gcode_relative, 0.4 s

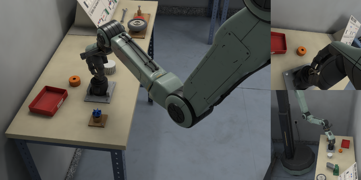R 524 -434 938, 0 0 -100, 58 -82 0, 22, tips 20 34 148, 31 75 150, 8 75 149, -13 49 76. Camera 253 468 1657, 10 -74 -66, -99 -11 -3

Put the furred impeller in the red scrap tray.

G91 G1 X30.4 Y15.8 Z28.6 A-0.1 B-0.1 C2.9 S7.0
M100 (thumb) -0.1 3.6 -0.6
M100 (index) -0.5 -2.0 -0.4
M100 (middle) 0.0 -1.9 -0.1
M100 (ring) 0.0 0.6 -4.3
